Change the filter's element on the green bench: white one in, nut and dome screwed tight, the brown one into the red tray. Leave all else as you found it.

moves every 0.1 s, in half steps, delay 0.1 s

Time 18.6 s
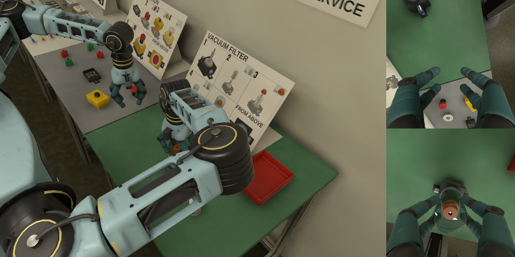C545 R491668391500600500587500451037t519473631i519526631m481526631r481473631e512591320 L450651432500600500404500471036t519526631i519474631m481474631r481526631e374589441

R499494498502342499500
R498494496502340499500
R498494496502340499500e502508499
R499494498499342498500
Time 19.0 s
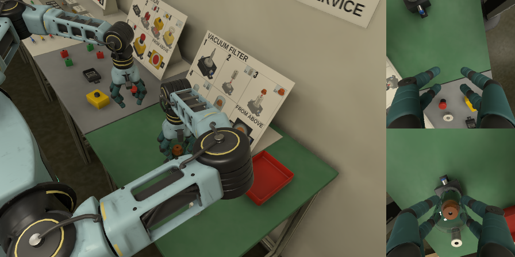C545 R491668391500600500594500534037t519473631i519526631m481526631r481473631e513594320 L450651432500600500404500471036t519526631i519474631m481474631r481526631e374589441

R499492498499342498500
R498492496500342500500
R498492496500348500500
R498496496500388500500
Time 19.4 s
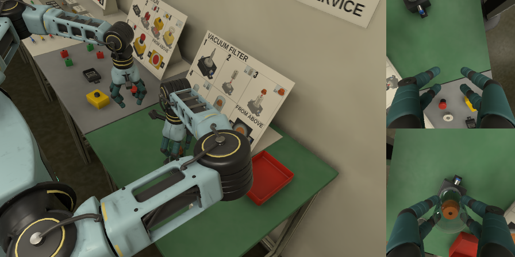C545 R491667392500600500536500593037t519473631i519526631m481526631r481473631e513595320 L450651432500600500404500471036t519526631i519474631m481474631r481526631e374589441

hold
R499500498500474500500
hold
hold
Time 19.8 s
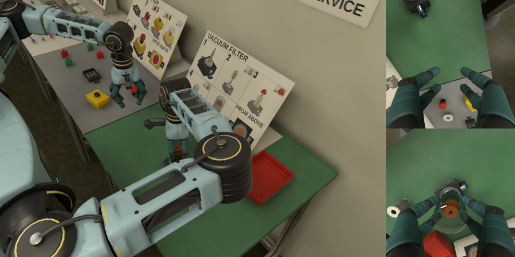C545 R491667391500600500488500599037t519473631i519526631m481526631r481473631e513596320 L450651431500600500404500471036t519526631i519474631m481474631r481526631e374589441

hold
R501470497
R501440497e498468496
R501412497
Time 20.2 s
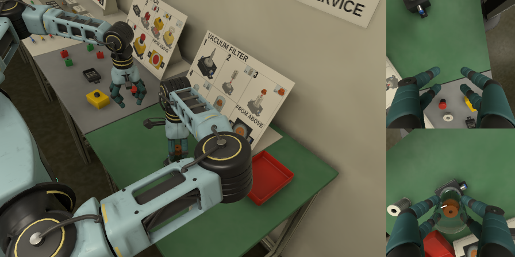C545 R490666391500600500487500599037t519473631i519526631m481526631r481473631e513596320 L450651431500600500404500471036t519526631i519474631m481474631r481526631e374589441

R500400496 L502498495500502500500i500501500m500501500r500499500
R505406487500504500500 L519502479500506500500
R514422477500510500500 L544504459500512500500
R536452447500526500500 L576508433502522499500
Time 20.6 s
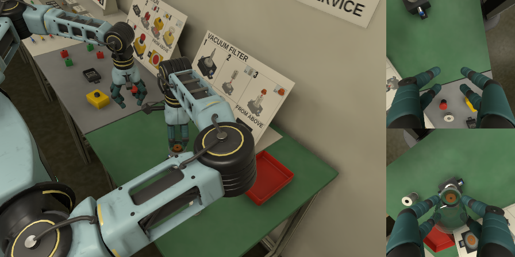C545 R491650391500600501488499599037t519473631i519526631m481526631r481473631e513589318 L451651430500600500404500472036t519526631i519474631m481474631r481526631e375589441

R561480419500540500500 L599510412502528499500
R583500390500554500500 L616514396500534500500e638496471
R594508375498562501500e536502371 L622514389500536500500e645498457
R599512366498568501500e528506362 L623514386500536500500
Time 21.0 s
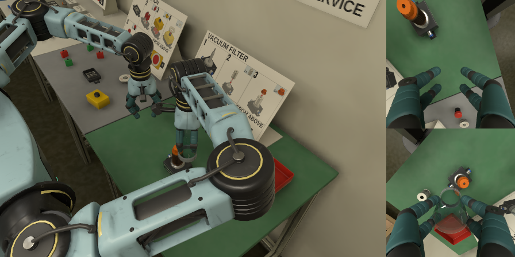C545 R500647379500600501509499600037t519473631i519526631m481526631r481473631e518586307 L466653418499600500401499487035t519526631i519474631m481474631r481526631e391588440

R599514361498570501500e516508356 L620514390501534497500
R599514361498570501500 L606512402501530497500
R596518365498568501500 L587510419498526496500
R588536380498562501500 L559506444498518496500
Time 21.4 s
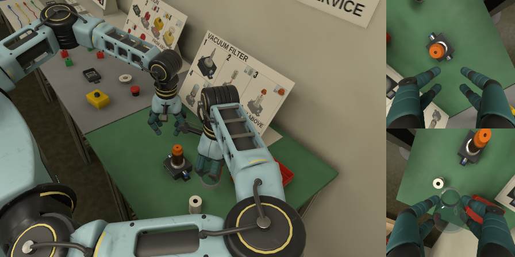C545 R516649358500600501545499589037t519473631i519526631m481526631r481473631e521587284 L485656402498600501400498504035t519526631i519474631m481474631r481526631e413589430

R572560399498554501500 L535504465498512496500
R548590429497538499500
R526608460497522499500 L504500494
R509612481
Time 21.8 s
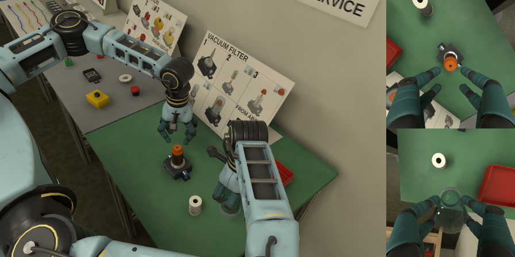C545 R528659343499600501567500574037t519473631i519526631m481526631r481473631e520593268 L491656396500600500401500511035t519526631i519474631m481474631r481526631e421591425

R501602493e506526513
R498578496
R499554498t499508498i501485496m501487496r501515496
R497528499t500503499i500495499m500495499r500505499
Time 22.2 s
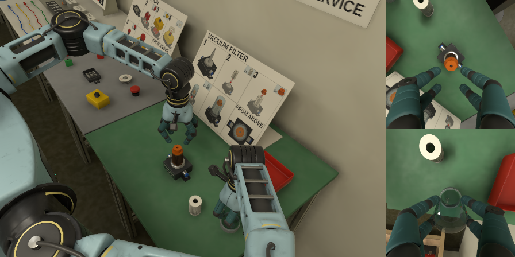C545 R529674342500600500569500572037t519473631i519526631m481526631r481473631e521597268 L491656396500600500401500511035t519526631i519474631m481474631r481526631e421591425

Rt500499500i500501500m500501500r500499500
Rt500497500i500503500m500503500r500497500
Rt500495500i500505500m500505500r500495500
Rt500490500i500510500m500510500r500490500
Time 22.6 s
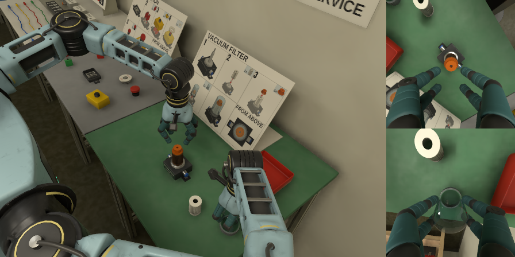C545 R529677341500600500569500572042t519471631i519529631m481528631r481471631e521598269 L491656396500600500401500511035t519526631i519474631m481474631r481526631e421591425

Rt500492500m500510500
Rt500495500i500506500m500506500r500494500
Ri500502500r500498500
hold
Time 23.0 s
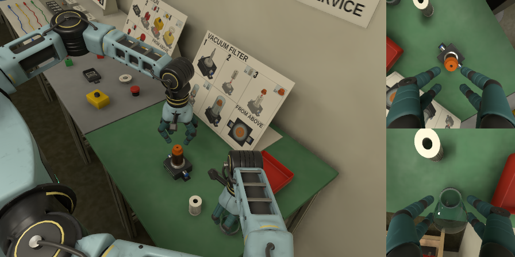C545 R529677341500600500569500572058t519463631i519537631m481537631r481463631e521598269 L491656396500600500401500511035t519526631i519474631m481474631r481526631e421591425

hold
R496498502 L496500502
R494496502
hold
L496498502
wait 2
R498474501 L498516501500510500500
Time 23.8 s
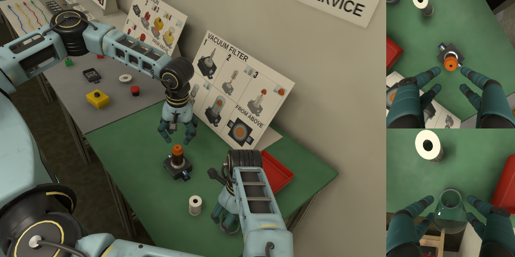C545 R529676342500600500569500572058t519463631i519537631m481537631r481463631e521598269 L491656396500600500401500511035t519526631i519474631m481474631r481526631e421591425

R498448501 L498534501500518500500
R497422499 L498546501
R496412500 L498544501t500493500i500507500m500507500r500493500
R497422499 L498530501t500497499i500503499m500503499r500497499
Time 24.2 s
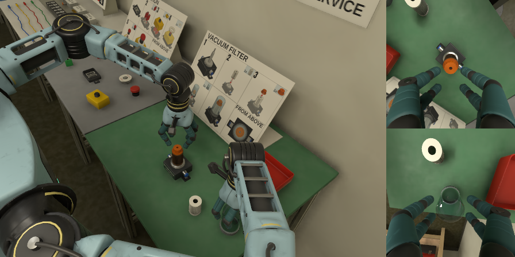C545 R529669342500600501569499572058t519463631i519537631m481537631r481463631e520597268 L491661396500600500402500518035t519526631i519474631m481474631r481526631e421593425

R497440499 L496518500500502500500t500494498i500510497m500510497r500490497
R497464499 Lt500495500i500506500m500506500r500494500
Lt500496500i500504500m500504500r500496500
Lt500500501i500498501m500502501r500498501
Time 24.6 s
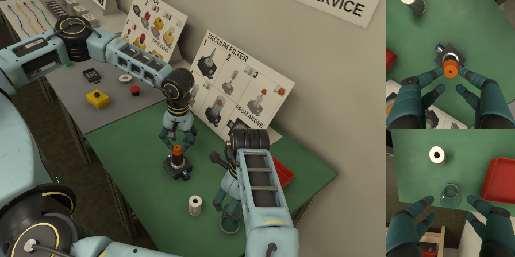C545 R529660342500600501569500572058t519463631i519537631m481537631r481463631e520594266 L491664396500600500402500519023t519520630i519481630m481482630r481518630e422595425

Lt500499500i500502500
Lt500494498i500510497m500508497r500492497
Lt500489496i500518493m500515494r500485494
L498500501502498499500t500485494i500524489m500521490r500479490
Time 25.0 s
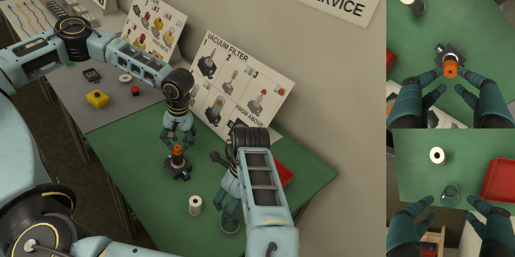C545 R529659342500600500569500572058t519463631i519537631m481537631r481463631e520594266 L491665396500600500402500520021t519518631i519481631m481486630r481514630e422595425

L494498501502482499500t500481492i500530485m500522488r500478488
L489498500502458499500t500481492i500530485
L483498501499418498500t500480491i500531484m500518489r500482489
L477498497499384498500
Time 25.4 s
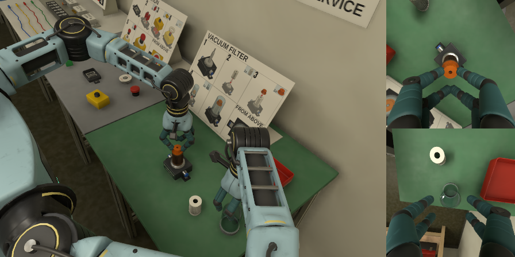C545 R529659342500600500569500572058t519463631i519537631m481537631r481463631e520594266 L491665396500600501400500508019t519517630i519482630m481495626r481505626e421594425

L475498493499358498500e490484507
R496498500 L476498489500348500500e493482503
L478498483500344500500e497480499
L481498480500344500500e497486499
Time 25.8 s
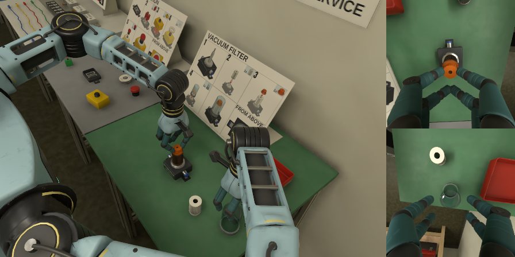C545 R529659342500600500569500572058t519463631i519537631m481537631r481463631e520594266 L488665395500600501415501447018t519516630i519483630m481495626r481505626e420592426

L485498476497342499500e504484494
L492498475497342499500
L495498474499342498500
L500498474500342500500
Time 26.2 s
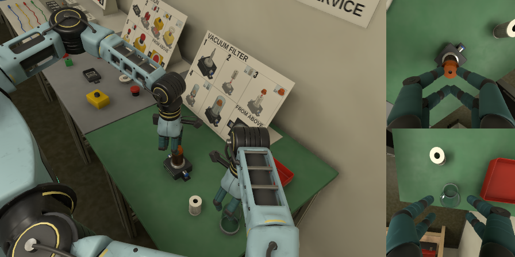C545 R529659342500600500569500572058t519463631i519537631m481537631r481463631e520594266 L486665392500600500495500400018t519516630i519482630m481495626r481505626e420590425

L507498475500342500500
L510498478500342500500
L514498483499342498500e520486476
L518498486499342498500
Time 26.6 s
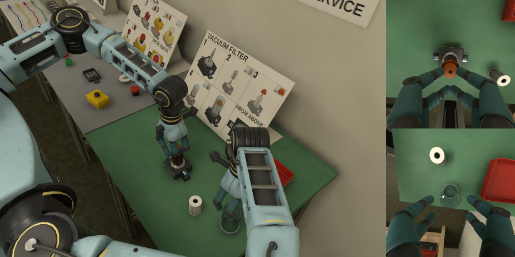C545 R529659342500600500569500572058t519463631i519537631m481537631r481463631e520594266 L487665388500600501572501430018t519516630i519482630m481495626r481505626e422588423

L520498491499344498500
L523498497499342498500
L520498502499342498500
L520498507500342500500
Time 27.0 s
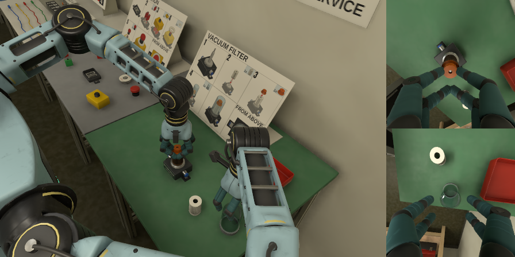C545 R529659342500600500569500572058t519463631i519537631m481537631r481463631e520594266 L491665387500600500600500508018t519516630i519483630m481495626r481505626e425586419

L518498512500342500500
L515498515500344500500e511484480
L511498519499342498500
L507496521501342497500
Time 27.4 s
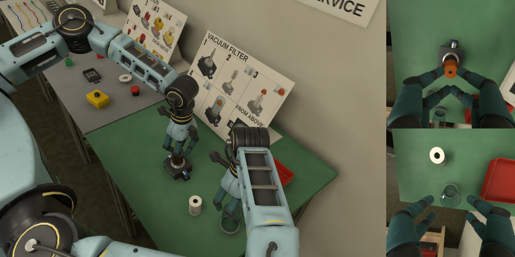C545 R529659342500600500569500572058t519463631i519537631m481537631r481463631e520594266 L494665389500600500559500581018t519517630i519483630m481495626r481505626e427584416

L501496523502342499500
L495498524500342500500
L491498524500342500500
L487498521499350498500t500485494i500524489m500514493r500486493
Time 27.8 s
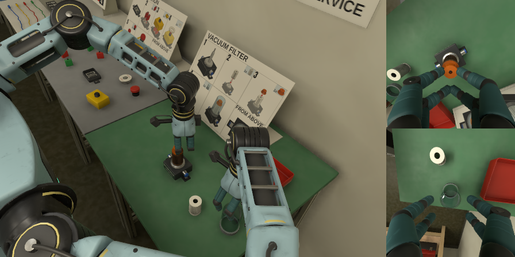C545 R529659342500600500569500572058t519463631i519537631m481537631r481463631e520594266 L495664393500600500478500598018t519517630i519483630m481495626r481505626e427581415

L488498514500392500500t500495498i500509497m500505498r500495498
L492498506500448500500t500501500i500499500m500499500r500501500
L498498496500524500500t500503500i500497500m500497500r500503500
L506498489500586500500t500504500i500495500m500495500r500505500
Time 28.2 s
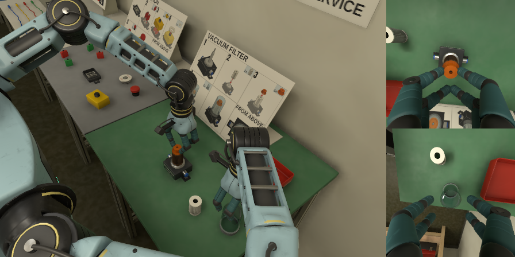C545 R529659342500600500569500572058t519463631i519537631m481537631r481463631e520594266 L494664395500600500431500572022t519519630i519481631m481493627r481507627e426578414

L507498482500628500500t500507500i500493500m500488502r500512502
L506498478500646500500t500506501i500496500m500487503r500513503
L499500477500652500500t500502501m500488503r500512503
L494500476500654500500m500492502r500508502
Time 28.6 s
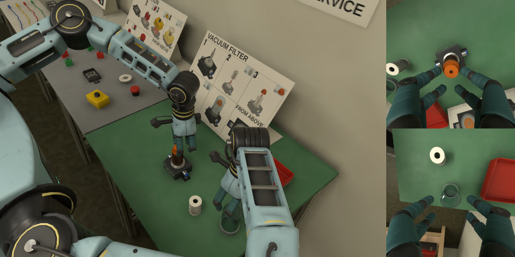C545 R529659342500600500569500572058t519463631i519537631m481537631r481463631e520594266 L495664392500600500489500599034t519525631i519476631m481483629r481517629e427581415

L489500479502654499500m500495501r500505501
L484500478500654500500m500497501r500503501e497512508
L481498482500654500500
L478498485500654500500
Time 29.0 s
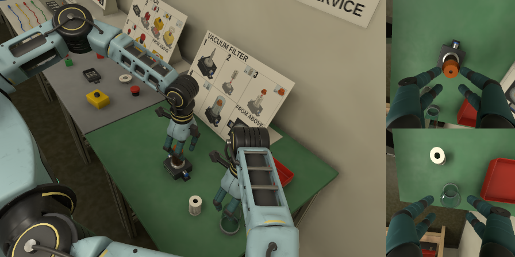C545 R529659342500600500569500572058t519463631i519537631m481537631r481463631e520594266 L494664388500600500566500575032t519524631i519476631m481477631r481523631e427584416

L476498489500654500500r500501500
L473500494500654500500
L472500501500654500500
L474500505500654500500
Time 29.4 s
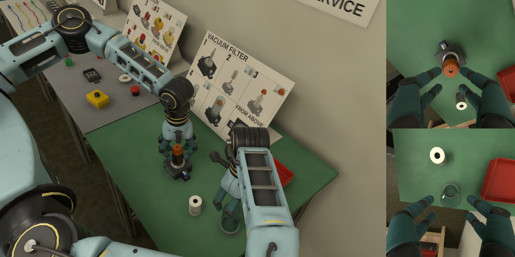C545 R529659342500600500569500572058t519463631i519537631m481537631r481463631e520594266 L491664387500600501600500501032t519524631i519476631m481476631r481524631e425585419

L475498508500654500500
L478498514500652500500e483510521
L480498519500652500500
L483500522500654500500
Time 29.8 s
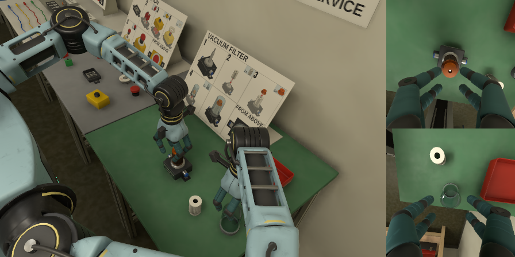C545 R529659342500600500569500572058t519463631i519537631m481537631r481463631e520594266 L487664388500600501568500427032t519524631i519476631m481476631r481525631e422588422

L488500523501654502500
L493500525500654500500
L500498524500654500500
L503500523500646500500t500494500i500505500m500506500r500495500
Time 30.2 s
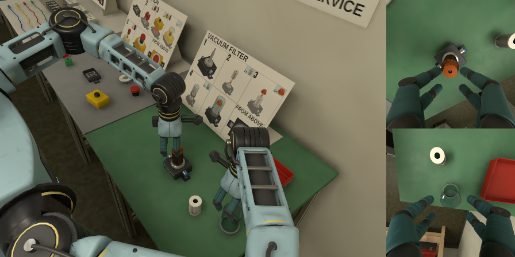C545 R529659342500600500569500572058t519463631i519537631m481537631r481463631e520594266 L486664392500600500491500400032t519524631i519476631m481476631r481525631e420590425

L505500517500612500500t500498500i500502500m500503500r500498500
L502500510500570500500t500491497i500513496m500513496r500487496
Lt500495500i500504500m500505500r500496500
Li500500501r500496501
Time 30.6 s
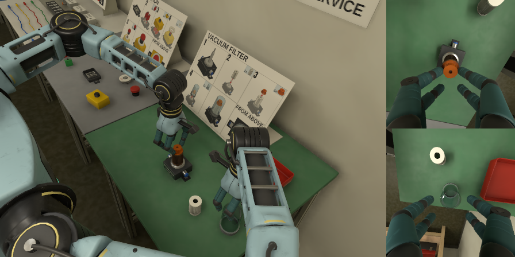C545 R529659342500600500569500572058t519463631i519537631m481537631r481463631e520594266 L487664394500600500438500422022t519519630i519481630m481483630r481518630e419592426

Lt500502501i500497501m500501502r500499502
Lr500498501
Lt500494498i500509498m500507498r500493498
Lt500484495i500522492m500518492r500482492
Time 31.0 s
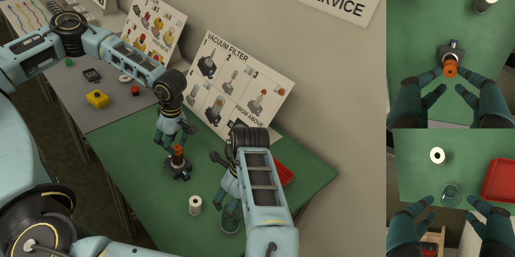C545 R529659342500600500569500572058t519463631i519537631m481537631r481463631e520594266 L487664394500600500436500424026t519520631i519478631m481485631r481516631e419592427

Lt500478491i500531485m500528484r500473485
L497498499500494500500t500479490i500530484
L495498493500454500500t500479490i500531484r500481489e504488494
L492498486500408500500t500479491i500530485m500518490r500482490
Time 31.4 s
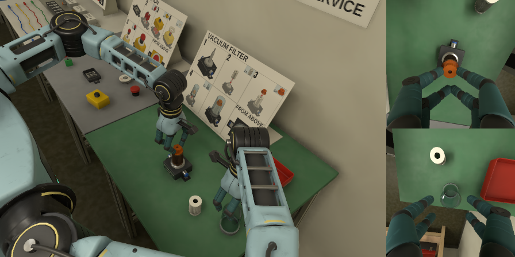C545 R529659342500600500569500572058t519463631i519537631m481537631r481463631e520594266 L487665394500600500437500422019t519516630i519481630m481495627r481506627e419592427

L492496482500372500500
L493496479500354500500
L499498477500348500500
L503498477500346500500t500481491i500528486m500516490r500484490
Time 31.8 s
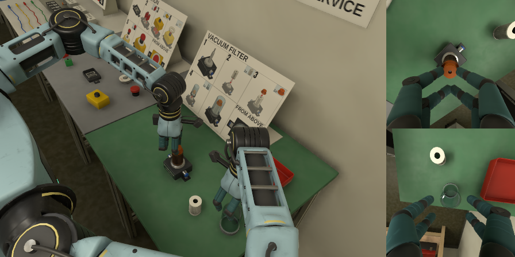C545 R529659342500600500569500572058t519463631i519537631m481537631r481463631e520594266 L486664391500600500497500400018t518516630i519482630m481495627r481506627e420590425

L507498480499346498500t500481492i500528487m500516491r500484491
L512498482501346497500t500482492i500527487m500515491r500485491e517484479
L513498486500346500500i500527488r500485492e518482477
L517498488500346500500
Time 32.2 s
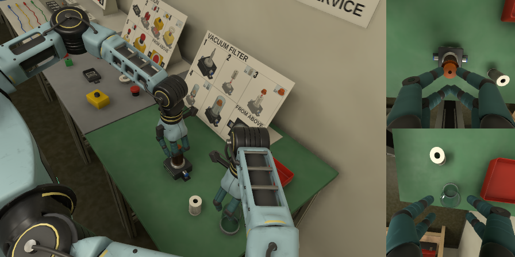C545 R529659342500600500569500572058t519463631i519537631m481537631r481463631e520594266 L488665388500600500572500431018t518516630i519482630m481495627r481506627e422588423

L519496494500346500500
L519498498500344500500
L519498503499344498500
L518498507501346497500t501483493i500526488m500514492r500486492
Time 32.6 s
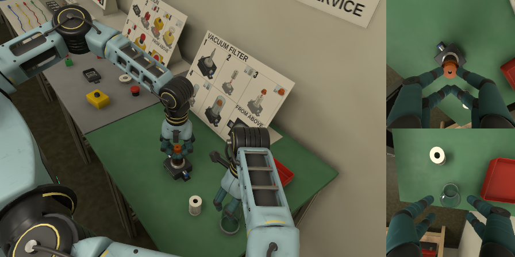C545 R529659342500600500569500572058t519463631i519537631m481537631r481463631e520594266 L491664387500600500600500507018t518516630i519482631m481495627r481506627e425586419

L516498513502346499500
L513498516500346500500
L509498520500346500500i499526488
L505496522500346500500i499526488e505482487
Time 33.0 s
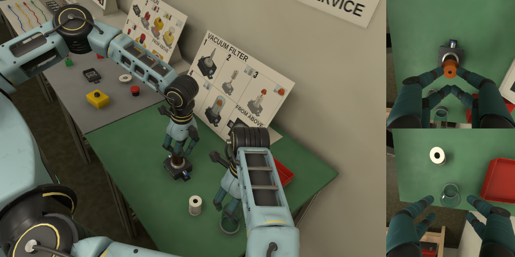C545 R529659342500600500569500572058t519463631i519537631m481537631r481463631e520594266 L494664389500600500562500579018t518516630i519482631m481495627r481506627e427584417

L501496522500346500500i499526488m500513492
L497496523502344499500i499526488
L490498522502344499500
L487498521502354499500t500487495i499520492m500510495r500490495
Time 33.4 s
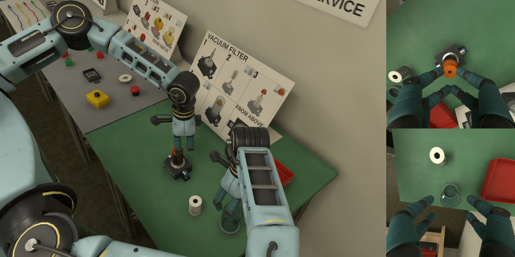C545 R529659342500600500569500572058t519463631i519537631m481537631r481463631e520594266 L495664393500600500482500598018t518516630i519482631m481495627r481506627e427581415

L488498514500396500500t500496499i500507498m500504499r500497499
L493498505500450500500t500501500i500499500m500499500r500501500
L498498496500526500500t500503500i500497500m500497500r500503500
L503498488500588500500t500505500i500495500m500495500r500505500
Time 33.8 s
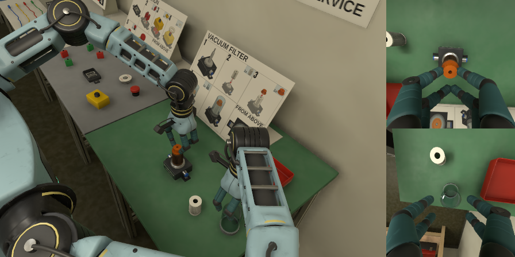C545 R529659342500600500569500572058t519463631i519537631m481537631r481463631e520594266 L494664395500600500435500576021t518517631i519481631m481494628r481507628e426578414

L505498481500630500500t500508500i500492500m500486502r500512502
L503500477500648500500i500495500m500486503r500513503
L499498477500656500500t500503500i500499500m500487503r500512503
L494500476500658500500
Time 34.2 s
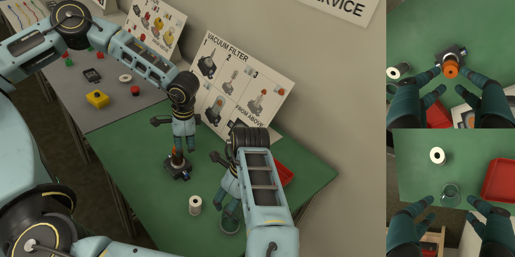C545 R529659342500600500569500572058t519463631i519537631m481537631r481463631e520594266 L495664392500600500496500600036t518525631i519474631m481482630r481518630e427581415

L488498477500658500500m500495501
L482500479500658500500r500503500e496514511
L479498483500656500500e492510512
L477500486500656500500e489512516
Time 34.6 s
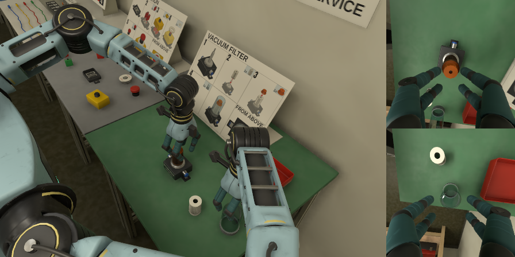C545 R529659342500600500569500572058t519463631i519537631m481537631r481463631e520594266 L494664388500600501573500569034t518525631i519475631m481476631r481524631e427584417

L475500491500656500500e488514518
L473498498500658500500e485516522
L473498503500658500500e483514522
L473498507500658500500e482514523
